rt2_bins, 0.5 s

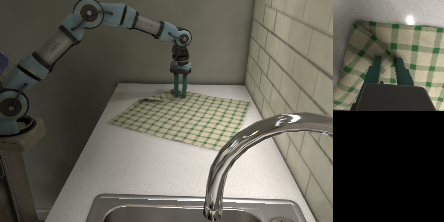R 508 -679 924, 0 -2 -100, -26 -97 2, 23. Camera -690 -830 1422, 89 16 -43, 18 -98 0

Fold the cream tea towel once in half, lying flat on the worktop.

0 130 134 129 128 127 127 221
